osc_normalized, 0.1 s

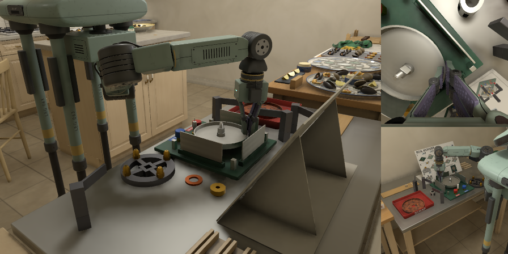R 699 103 70, -2 -2 -100, 66 75 -3, 3. Base. Camera 1114 -643 445, -60 70 -40, 76 64 -2

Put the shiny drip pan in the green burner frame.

[-0.001, 0.001, -0.016, 0.000, 0.000, 0.000, 1.00, 0.000, 0.000, 0.000]
